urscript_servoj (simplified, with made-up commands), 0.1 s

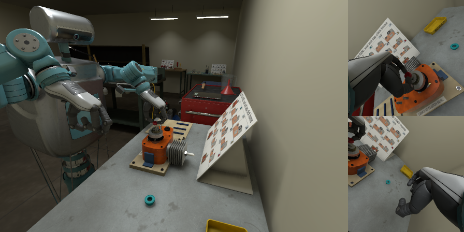R joints 94 69 -58 125 -106 92 -128, 475 -297 234, 0 0 -100, 100 -1 0, 28, tips 16 17 107, 16 76 108, 6 44 75. L joints 101 6 -82 90 55 -93 80, 545 -44 166, 0 0 -100, -100 1 0, 6, tips 18 -31 107, 18 -61 109, 6 -45 63. Torso joints 252. Base. Camera 777 -576 430, -26 89 -37, 96 29 3
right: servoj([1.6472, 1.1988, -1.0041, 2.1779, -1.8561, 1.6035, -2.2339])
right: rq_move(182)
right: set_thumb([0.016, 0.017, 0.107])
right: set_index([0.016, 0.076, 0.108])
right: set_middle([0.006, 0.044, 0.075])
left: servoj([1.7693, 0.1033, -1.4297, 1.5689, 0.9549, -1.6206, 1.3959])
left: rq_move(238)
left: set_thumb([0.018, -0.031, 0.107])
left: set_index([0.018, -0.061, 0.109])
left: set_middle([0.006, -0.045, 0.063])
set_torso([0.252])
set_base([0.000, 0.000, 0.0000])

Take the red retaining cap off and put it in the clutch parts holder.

right: servoj([1.6475, 1.1977, -1.0043, 2.1779, -1.8564, 1.6042, -2.2334])
right: set_middle([0.006, 0.043, 0.075])
left: servoj([1.7987, 0.1225, -1.3956, 1.5798, 0.9847, -1.6487, 1.3724])
left: rq_move(255)
left: set_thumb([0.019, -0.045, 0.099])
left: set_index([0.021, -0.046, 0.099])
set_base([0.000, 0.000, -0.0001])
